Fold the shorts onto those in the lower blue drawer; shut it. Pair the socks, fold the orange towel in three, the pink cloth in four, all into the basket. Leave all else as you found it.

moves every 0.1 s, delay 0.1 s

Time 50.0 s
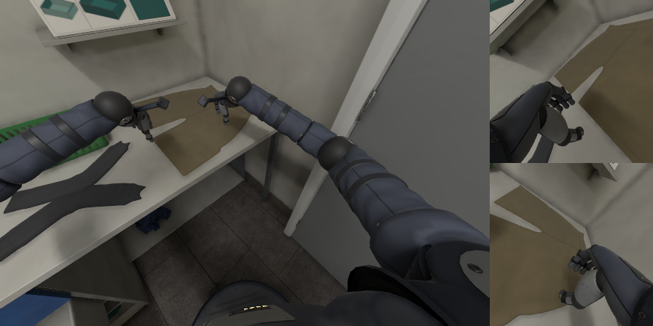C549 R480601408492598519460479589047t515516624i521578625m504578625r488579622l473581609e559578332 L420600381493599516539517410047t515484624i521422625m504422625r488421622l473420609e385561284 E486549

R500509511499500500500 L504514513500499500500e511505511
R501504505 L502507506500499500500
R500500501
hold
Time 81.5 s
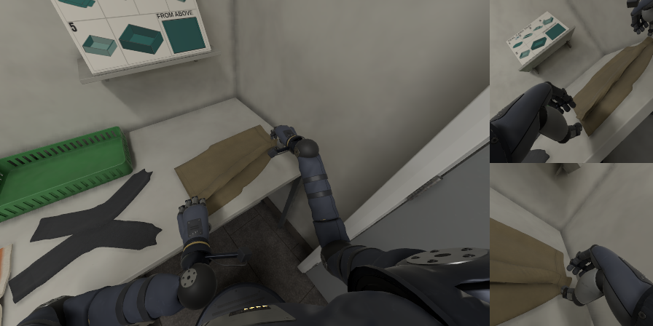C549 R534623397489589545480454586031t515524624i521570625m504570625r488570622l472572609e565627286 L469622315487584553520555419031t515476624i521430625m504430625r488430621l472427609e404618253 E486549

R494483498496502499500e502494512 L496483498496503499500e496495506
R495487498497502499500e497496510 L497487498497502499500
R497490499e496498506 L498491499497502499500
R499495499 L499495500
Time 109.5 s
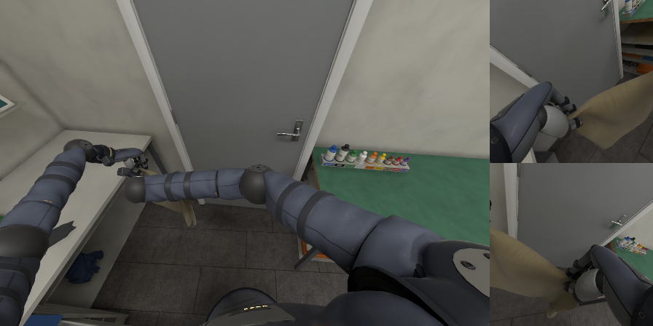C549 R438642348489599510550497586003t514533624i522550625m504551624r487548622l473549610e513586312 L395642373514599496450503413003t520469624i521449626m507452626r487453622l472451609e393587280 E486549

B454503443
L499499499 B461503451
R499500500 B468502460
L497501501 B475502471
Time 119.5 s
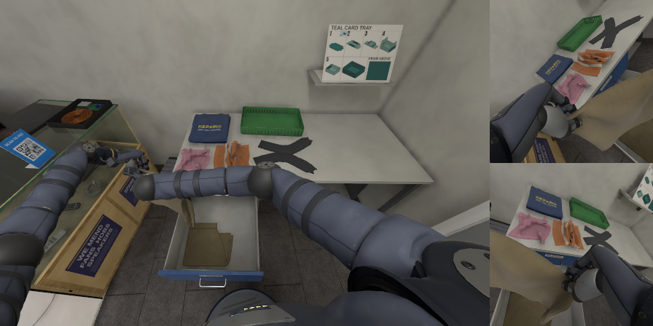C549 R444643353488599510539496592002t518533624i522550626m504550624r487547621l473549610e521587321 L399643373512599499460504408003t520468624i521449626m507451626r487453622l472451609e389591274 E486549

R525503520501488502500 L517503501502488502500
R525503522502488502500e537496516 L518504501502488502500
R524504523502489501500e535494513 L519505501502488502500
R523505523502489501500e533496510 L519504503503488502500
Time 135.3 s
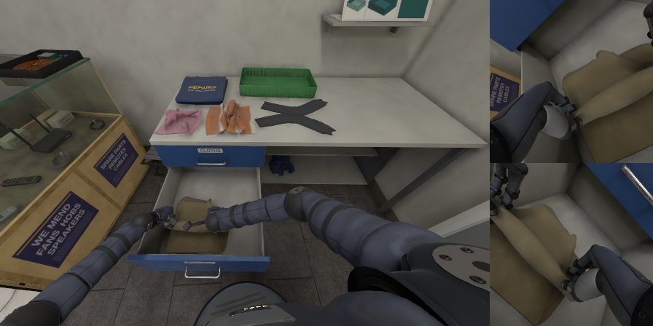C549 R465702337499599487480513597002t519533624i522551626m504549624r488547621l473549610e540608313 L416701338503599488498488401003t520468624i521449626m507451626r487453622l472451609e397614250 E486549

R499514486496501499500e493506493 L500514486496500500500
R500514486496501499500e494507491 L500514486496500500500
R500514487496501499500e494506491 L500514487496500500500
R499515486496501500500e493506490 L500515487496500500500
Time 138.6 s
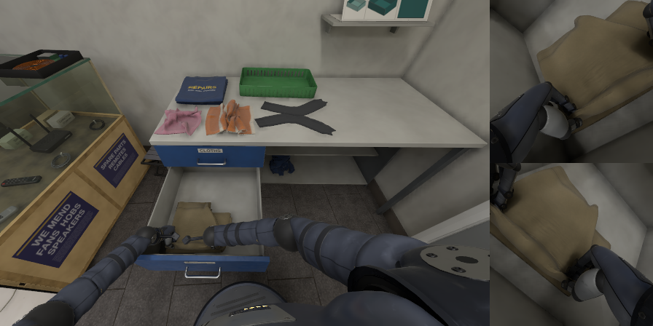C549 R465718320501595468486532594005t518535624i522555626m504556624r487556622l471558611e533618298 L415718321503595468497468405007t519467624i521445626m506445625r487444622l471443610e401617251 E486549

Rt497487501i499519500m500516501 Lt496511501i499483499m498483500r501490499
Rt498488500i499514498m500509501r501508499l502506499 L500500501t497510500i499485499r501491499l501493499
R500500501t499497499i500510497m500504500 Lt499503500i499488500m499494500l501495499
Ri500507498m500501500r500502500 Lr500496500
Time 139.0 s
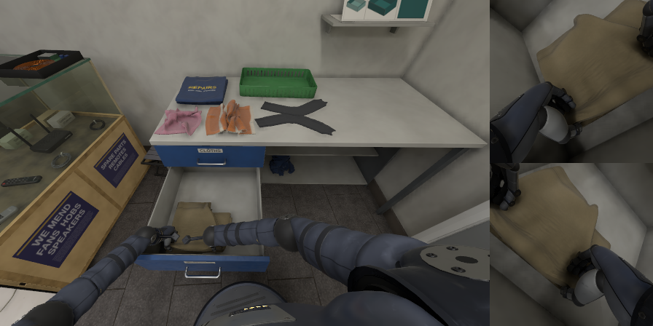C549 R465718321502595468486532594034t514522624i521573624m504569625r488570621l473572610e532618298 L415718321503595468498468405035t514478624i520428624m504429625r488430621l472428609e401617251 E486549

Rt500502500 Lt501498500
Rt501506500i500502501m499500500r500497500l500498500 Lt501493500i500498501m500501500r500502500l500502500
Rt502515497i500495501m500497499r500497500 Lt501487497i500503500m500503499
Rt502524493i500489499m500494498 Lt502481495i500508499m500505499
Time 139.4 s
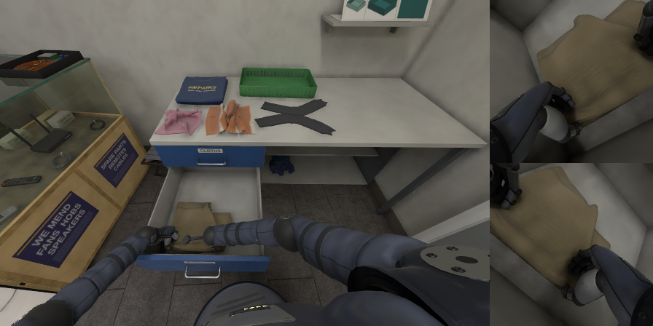C549 R465718321502595468486531594022t516533622i521571624m504567624r487568621l473570610e532618298 L415718321503595468498468405024t515468623i520429624m504431624r488431621l472429609e401617251 E486549

Rt502521493i500489499m500494499r500499500l500498500 Lt501484495m500505499r500502500l500502500
Rt501508498i500495500r500498500l500497500 Lt501494499i500503500m500503500r500502500l500502500
Rt500498502i500499501r500497500l500497500 Lt500502501r500503500l500503500
R500500499t499493503i500501500m500499500r500496500l500496500 Lt499506503i501498501r500503500l500503500
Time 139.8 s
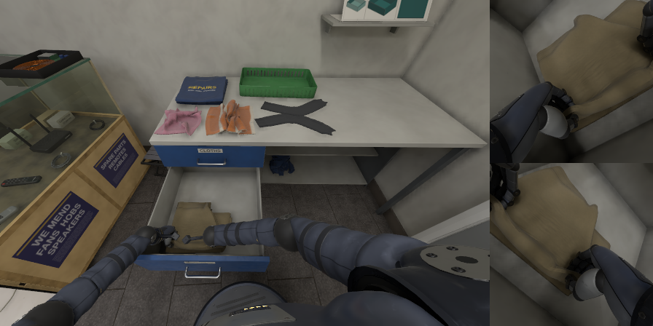C549 R465718321502595468486532594009t516541621i521566624m504564624r487565621l472567610e532618298 L415718321503595468498468405013t516462621i520434624m504434624r488434621l472432609e401617251 E486549

R500500496498501500500t499493503i500501501m500499501r500496500 L500500497498500500500t499506502
R500500493496501500500t499494502i500502501l500497500 L500500493496500500500m500500501r500502500l500502500
R499498489494502499500 L500498490494499500500t500502501
R499495487493502499500t500498501m500499500r500499500 L500494488493499500500t500502501
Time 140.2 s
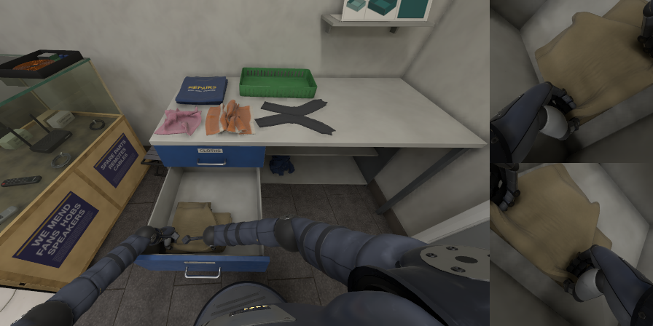C549 R465718318502593463488537592016t515535623i521568625m504564625r488562621l472564610e533618298 L415718318503593463498463407020t515467623i521432625m504434625r488436621l472434609e400616251 E486549

R499488490495501500500t500498501 L500488492495500500500l500501500e489493497
R500482496r500499500l500499500 L500482497r500501500e486491496
R500478500 L500478500t500506501m500498500r500494500l500494500
R500478501t500491500i500502500m500507500r500509500l500508500 L501478500t500508501i500499501m500496500r500493500l500492500
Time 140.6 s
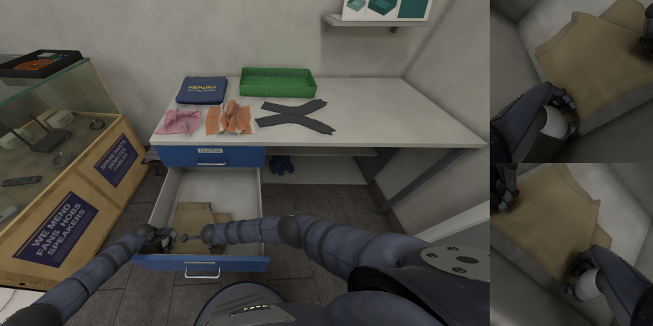C549 R465709315501591459489540591018t515532624i521568625m504563625r488561621l472563610e537617301 L415709316503591459498459409025t515472625i521431625m504433625r488434621l472432609e395613249 E486549

R501482501 L500482501501500500500t500507500
Rl500508499 L500491501i500499500
R500498501500500500500
L500500500
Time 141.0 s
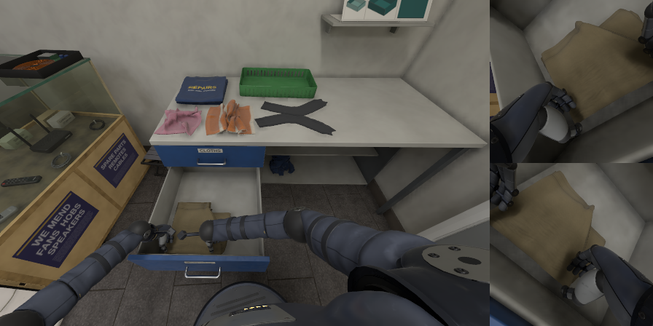C549 R465706315501591459489540591031t515524624i521570625m504570625r488570621l472572609e540616303 L415706316503592460498460408032t515477624i521430625m504430625r488430621l472427609e392612247 E486549

hold
R500496500501500500500 L500496501
R501488500502500500500 L500489502501500501500
R502478502504500499500 L501481503503500501500
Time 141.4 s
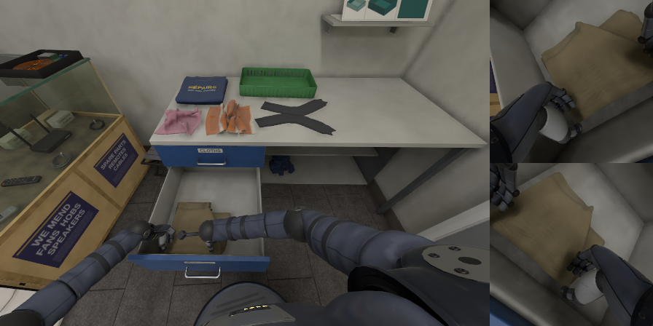C549 R465703315501592461489539591031t515524624i521570625m504570625r487570621l472573609e541616304 L415703317502592461498461408032t515477624i521430625m504430625r488430621l472427609e391611247 E486549

R503470503506500499500 L501475503504501501500
R503465504507499499500 L501470502505501501500
R505462506508499499500e512489515 L501467502506501501500
R507460507508499500500e513488516 L502468501507501501500
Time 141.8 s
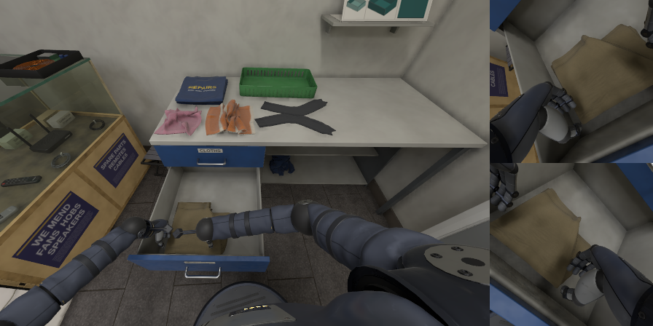C549 R467688318503596471489529595031t515524624i521570625m504570625r488570621l472573609e546613309 L416691318500595468498468405032t515477624i521430625m504430625r488430621l472427609e386607242 E486549

R509460508509499500500e514488514 L502470499507500501500
R512462510509498500500e516488513 L503471497508500501500
R515464511509497501500e519487513 L504471495510500500500
R518465513509497501500e522486513 L505472492510500500500
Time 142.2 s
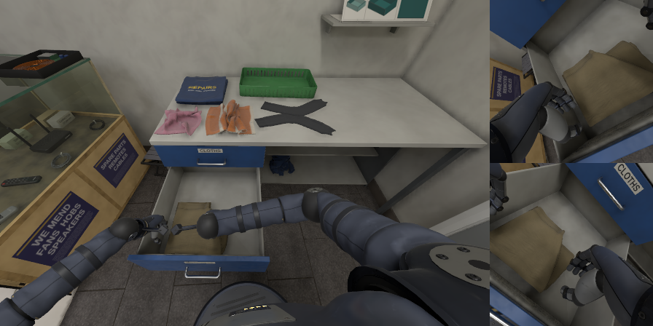C549 R473669323502599487485513598031t515524624i521570625m504570625r488570621l472573609e554607315 L417676317499599483498483401032t515477624i521430625m504430625r488430621l472427609e380602235 E486549

R520467513508497501500e523486512 L506473489511500500500
R520468514508498502500e524485511 L507476487512500499500
R521468515508498502500 L508481485512500499500
R522468514507498501500 L509486484512500500500
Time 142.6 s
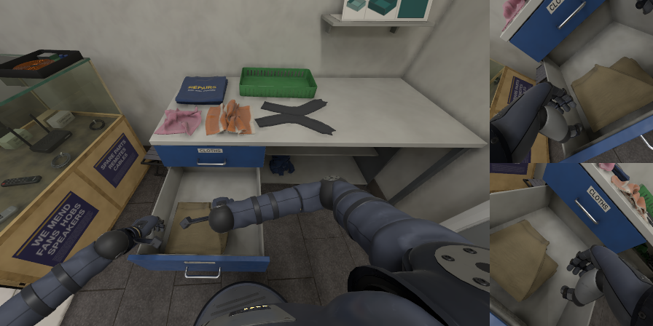C549 R481656329500600498482502598031t515524624i521570625m504570625r488570621l472573609e565600320 L420667313500600499498499400032t515477624i521430625m504430625r488430621l472427609e376597224 E486549

R523469514506498501500 L510492483512500500500
R524470515506498501500 L511498479512500499500
R525471515505498501500e529479505 L513501474511500499500
R526472515505498501500e530478503 L515503470511500500500
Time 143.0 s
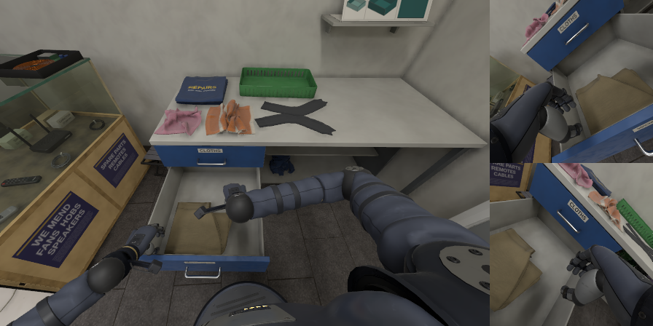C549 R493641337498600508479491597031t515524624i521570625m504570625r488570621l472573609e578592322 L426665303501598519498519402032t515477624i521430625m504430625r488430621l472427609e378596210 E486549

R527473515505498501500e531478500 L516504467512500500500
R527473516505499501500 L515505466512500500500
R527473517504499501500 L515507468512500500500e528504454
R525473518503499501500 L514509473512500500500e536507456
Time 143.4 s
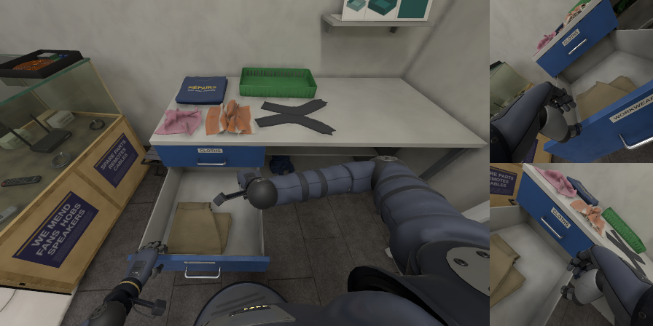C549 R503630343496599515477485596031t515524624i521570625m504570625r488570621l472573609e592583321 L431666290501594535498535406032t515477624i521430625m504430625r488430621l472427609e387597191 E486549

R522471520502499500500 L512511479511500501500e545511457
R518473519 L508516485510500501500e547513466
R514477518501500500500 L506523489508500501500e533512484
R511479518 L506527492507500500500e512511502
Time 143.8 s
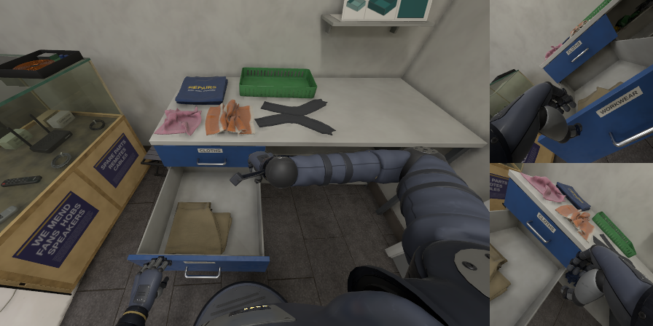C548 R512618352496598517476483596031t515524624i521570625m504570625r488570621l472573609e601574319 L435674283501588548498548412032t515477624i521430625m504430625r488430621l472427609e404602177 E486549

R510478521 L505529495508500500500e499512514
R511475524 L505533495508501500500e497515519
R512473526 L504528501505501500500
R510474526 L502519510
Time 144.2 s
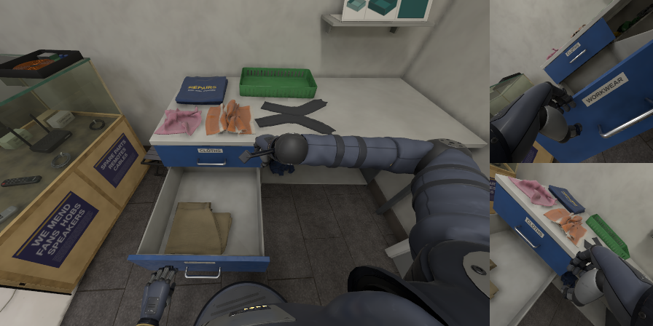C549 R518606363496598517476482596031t515524624i521570625m504570625r488570621l472573609e605567317 L438687283501582557498557418032t515477624i521430625m504430625r488430621l472427609e405608184 E486549

R507479522 L501512515
R504484517 L500507517
R502490510 L500503513
R501496504
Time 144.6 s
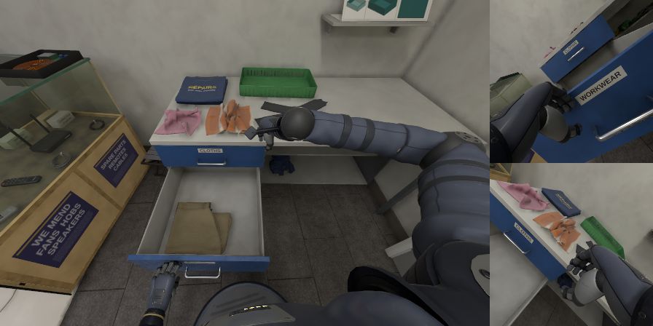C548 R519600370496598517477482596031t515524624i521570625m504570625r488570621l472573609e606563318 L438690288501582557498557418029t515477624i521430625m504435624r488430621l472427609e406612189 E486549

Lm500494502
Lm500493502
Lm500492502
Lm500491502
Lm500490503
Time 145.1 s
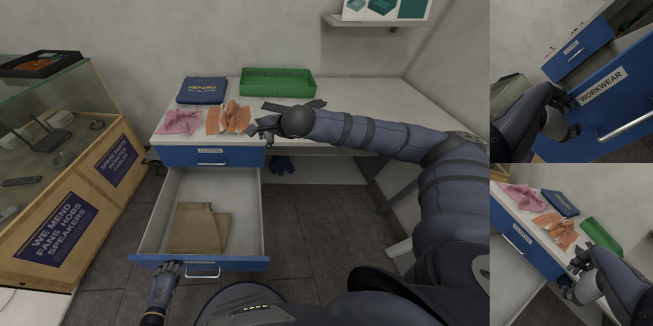C548 R519600370496598517476482596031t515524624i521570625m504570625r488570621l472573609e606563318 L438690288501582557498557418029t515477624i521430625m504435624r488430621l472427609e407613189 E486549

R500502501 Lm500489503
Lm501488503
L500500504m501488502
R499501501 Lm501488502
Lm500488502
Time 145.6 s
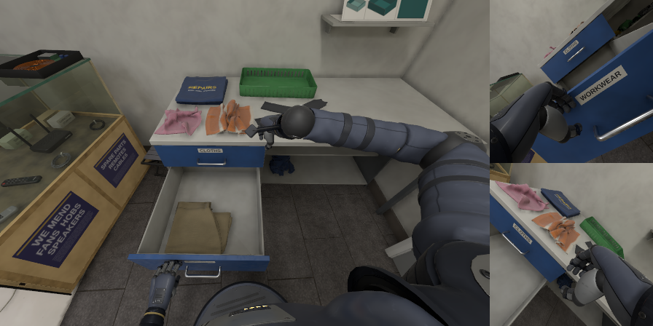C548 R519600370496598517476482596031t515524624i521570625m504570625r488570621l472573609e606563318 L438690288501582557498557418031t515477624i521430625m504432625r488430621l472427609e407613189 E486549

hold
hold
Lm500489502 B501500500
B502500500
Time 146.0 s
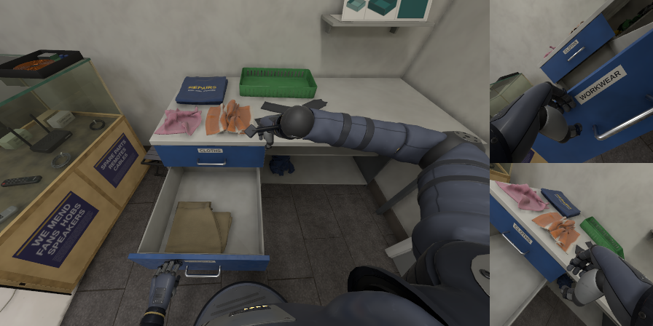C548 R519600370496598517476482596031t515524624i521570625m504570625r488570621l472573609e606563318 L438691288501582557498557418031t515477624i521430625m504431625r488430621l472427609e407613189 E486549

Lm500488502 B504500500
B506500500
B507500500
B508500500
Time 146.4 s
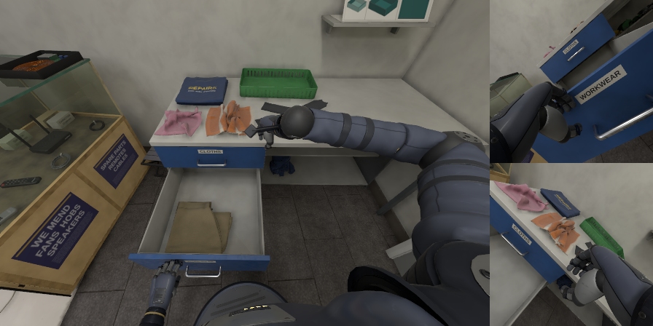C548 R519600370496598517476482596031t515524624i521570625m504570625r488570621l472573609e606563318 L438691288501582557498557418032t515477624i521430625m505431625r488430621l472427609e407613189 E486549

B509500500
B510500500
B510500500
Lm498488502 B510500500
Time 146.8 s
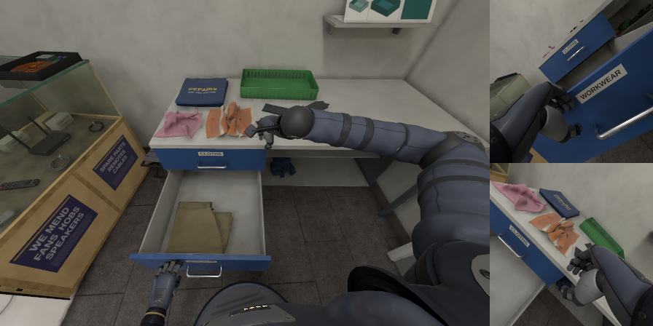C548 R519600370496598517476482596031t515524624i521570625m504570625r488570621l472573609e606563318 L439691288501582557497557418032t515477624i521430625m505430625r488430621l472427609e407613189 E486549

B509500500
Lm498489502 B509500500
B509500500
Lm498490502 B508500500
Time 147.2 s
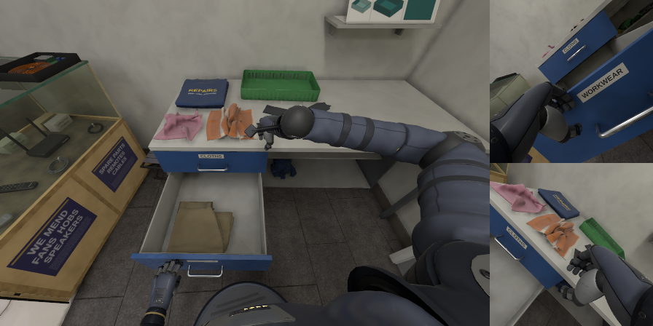C548 R519600370496598517476482596031t515524624i521570625m504570625r488570621l472573609e606563318 L439691288501582557497557418032t515477624i521430625m504429626r488430621l472427609e407613189 E486549

B506500500
R500500500 B505500500
Lm498491501 B504500500
hold
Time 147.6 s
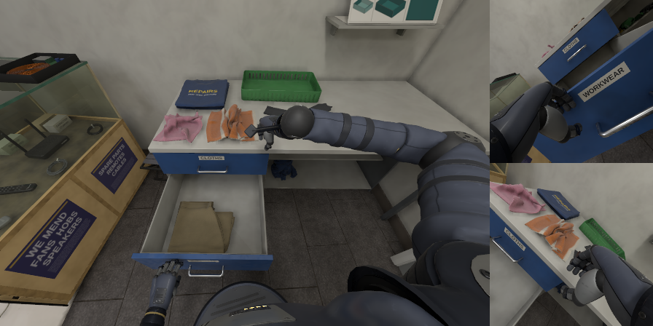C548 R519600370496598517476482596031t515524624i521570625m504570625r488570621l472573609e606563318 L439691288501582557497557418032t515477624i521430625m504429626r488430621l472427609e407613189 E486549

Lm499492501
B501500500
B503500500
Lm499492501 B505500500
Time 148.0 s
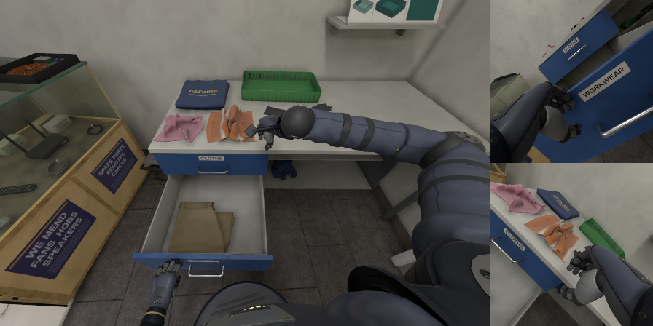C548 R519600370496598517476482596031t515524624i521570625m504570625r488570621l472573609e606563318 L438691288501582557497557418032t515477624i521430625m504429625r488430621l472427609e407613189 E486549

B506500500
Lm499492502 B507500500
L497499504 B508500500
B509500500
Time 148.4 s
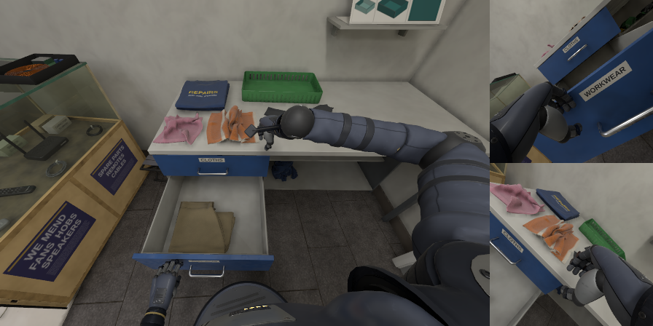C548 R519600370496598517476482596031t515524624i521570625m504570625r488570621l472573609e606563318 L439690288501582557497557418032t515477624i521430625m504430626r488430621l472427609e407613189 E486549

B510500500
B510500500
B510500500
B510500500
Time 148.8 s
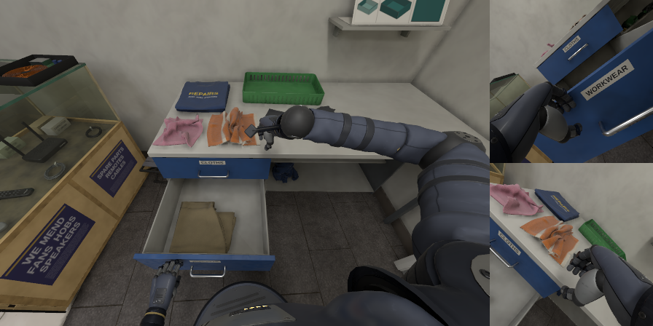C548 R519600370496598517476482596031t515524624i521570625m504570625r488570621l472573609e606563317 L439691288501582557497557418032t515477624i521430625m504431626r488430621l472427609e407613188 E486549

Lm498491501 B509500500
B508500500
B507500500
B506500500
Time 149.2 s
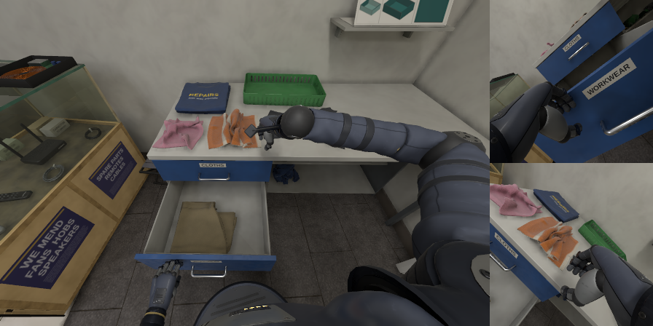C548 R519600370496598517476482596031t515524624i521570625m504570625r488570621l472573609e606563318 L439691288501582557497557418031t515477624i521430625m504431625r488430621l472427609e407613189 E486549

B505500500
Lm499490502 B504500500
hold
hold
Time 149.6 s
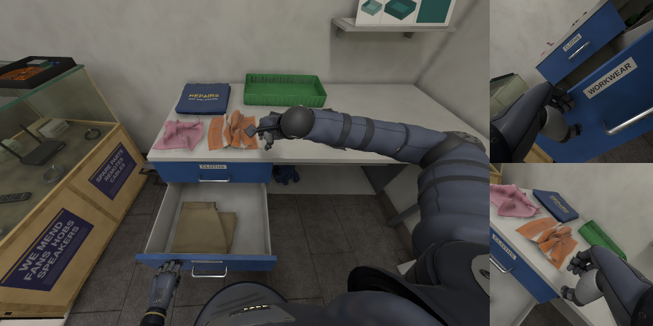C549 R519600370496598517476482596031t515524624i521570625m504570625r488570621l472573609e606563318 L439691288501582557497557418031t515477624i521430625m504431625r488430621l472427609e407613189 E486549

Lm499490502 B501500500
B503500500
B505500500
B507500500
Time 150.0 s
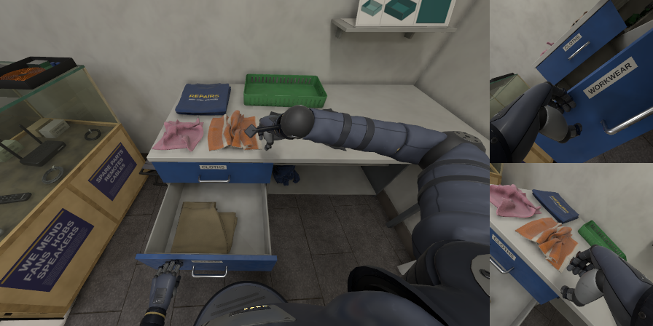C548 R519600370496598517476482596031t515524624i521570625m504570625r488570621l472573609e606563318 L439691288501582557497557418032t515477624i521430625m504431625r488430621l472427609e407613189 E486549

B508500500
B509500500
Lm499490502 B509500500
B510500500
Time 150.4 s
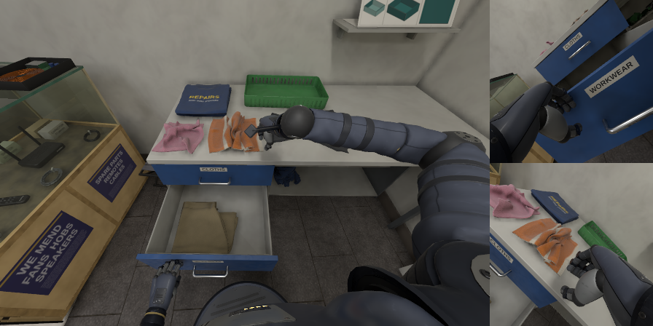C548 R519600370496598517476482596031t515524624i521570625m504570625r488570621l472573609e606563318 L439691288501582557497557418032t515477624i521430625m504431625r488430621l472427609e407613189 E486549

B510500500
B510500500
Lm499490502 B509500500
B509500500
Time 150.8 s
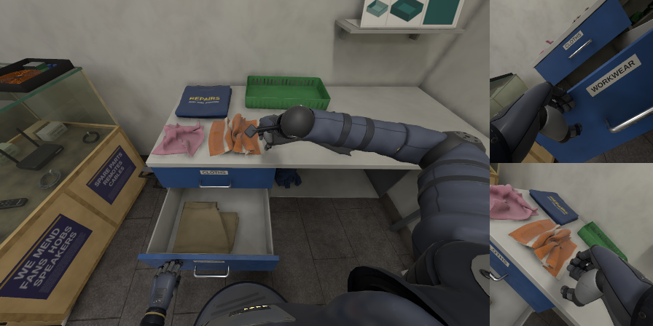C549 R519600370496598517476482596031t515524624i521570625m504570625r488570621l472573609e606563318 L439691288501582557497557418032t515477624i521430625m504430626r488430621l472427609e407613189 E486549

B508500500
Lm498490501 B506500500
B505500500
B504500500
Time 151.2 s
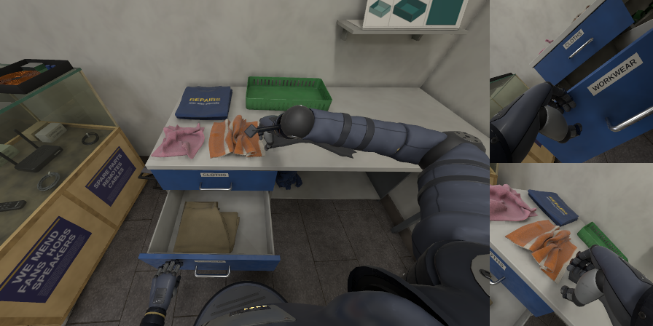C548 R519600370496598517476482596031t515524624i521570625m504570625r488570621l472573609e606563318 L439691288501582557497557418032t515477624i521430625m504430625r488430621l472427609e407613189 E486549

hold
hold
hold
L500500506500500500500
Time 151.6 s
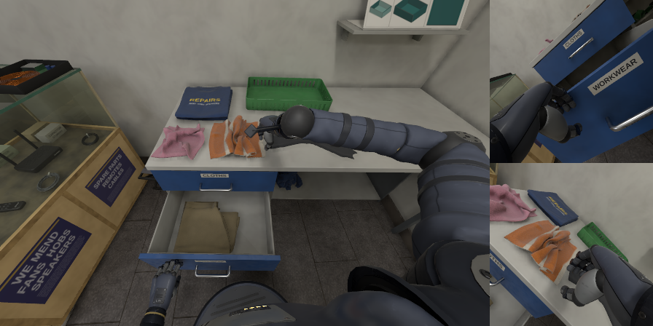C548 R519600370496598517476482596031t515524624i521570625m504570625r488570621l472573609e606563318 L438691288501582557497557418032t515477624i521430625m504430625r488430621l472427609e407613189 E486549

L500500513m499491502
L500500523
L500499531m500491502
L499499534
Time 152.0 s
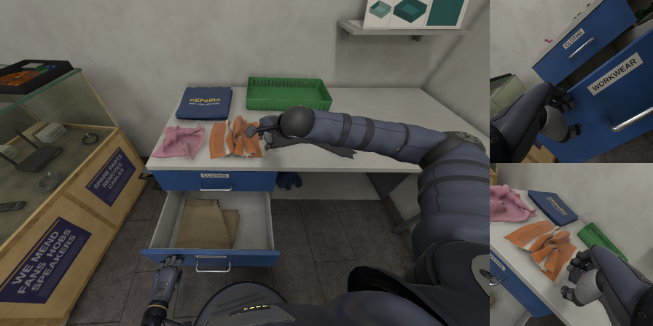C548 R519600370496598517476482596031t515524624i521570625m504570625r488570621l472573609e606563318 L439691295501582557497557418032t515477624i521430625m503429626r488430621l472427609e409616193 E486549

L499499536m501492502
L500499536
L500499537e514515519
L500499536m501492501e515514520
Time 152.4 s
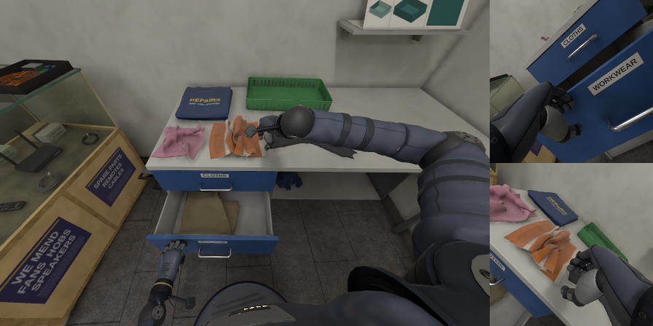C548 R519600370496598517476482596031t515524624i521570625m504570625r488570621l472573609e606563318 L439691311501582557498557418032t515477624i521430625m504430626r488430621l472427609e413622200 E486549

L500499536m501492501e513513522
L501499536e512512524
L501499536e513512525
L501499536500500500500e513511526
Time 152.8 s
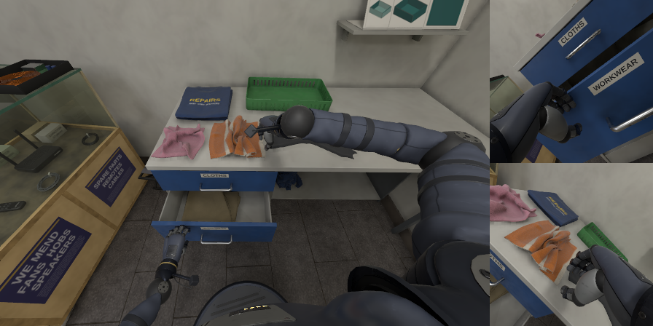C548 R519600370496598517476482596031t515524624i521570625m504570625r488570621l472573609e606563318 L439691326501582557498557418032t515477624i521430625m504430625r488430621l472427609e418627210 E486549

L501499536e512509527
L501499536e511508529
L501499536e510507530
L501499536e509505531
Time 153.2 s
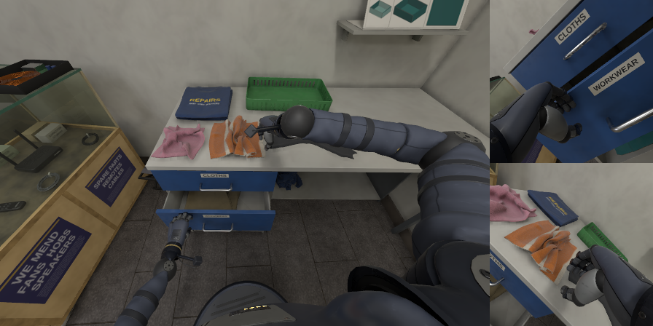C548 R519600370496598517476482596031t515524624i521570625m504570625r488570621l472573609e606563318 L440691338501582558498558418032t515477624i521430625m504431625r488430621l472427609e422630221 E486549

L501499536e508503532
L501499534e506502531
L501499531e504500530
L501499526e502499525
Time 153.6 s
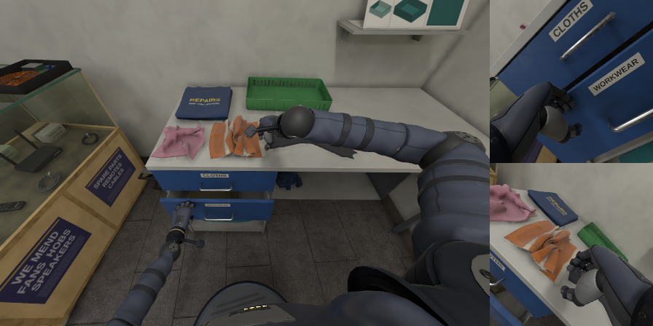C548 R519600370496598517476482596031t515524624i521570625m504570625r488570621l472573609e606563318 L440691351501582558498558418031t515477624i521430625m504431625r488430621l472427609e424631234 E486549

L501499520e501498519
L501499512e502499511
Lm500491502
hold
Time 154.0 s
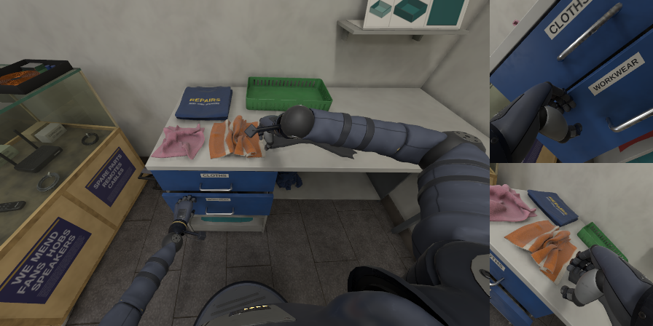C548 R519600370496598517476482596031t515524624i521570625m504570625r488570621l472573609e606563318 L440691356501582558498558418032t515477624i521430625m504430625r488430621l472427609e424630239 E486549

hold
L500499504m500491502
L500499506
L501499508
L501499509
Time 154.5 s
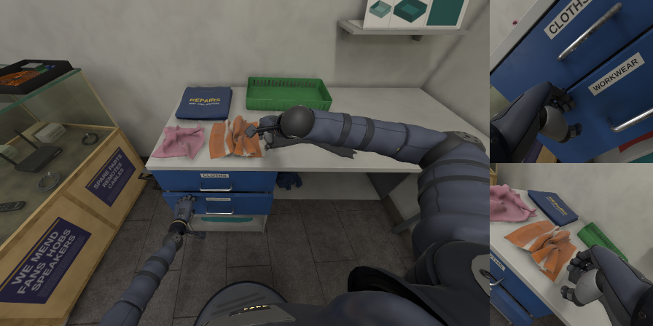C548 R519600370496598517476482596031t515524624i521570625m504570625r488570621l472573609e606563318 L440691357501582558498558418032t515477624i521430625m504430626r488430621l472427609e424630240 E486549

L500498509
L500498509
L500499509
L501499509
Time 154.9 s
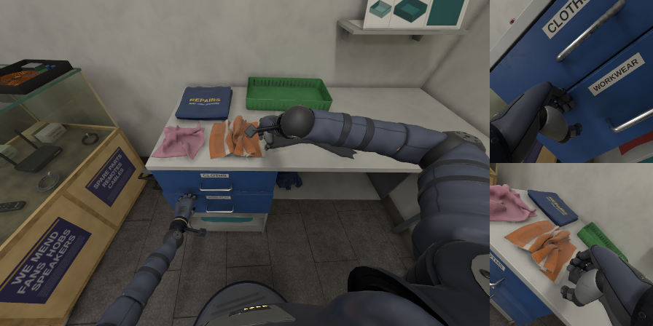C548 R519600370496598517476482596031t515524624i521570625m504570625r488570621l472573609e606563318 L440690360501582558498558418032t515477624i521430625m504431626r488430621l472427609e424629243 E486549

L501499509
L501499509
L501498509m501490501
L501498509
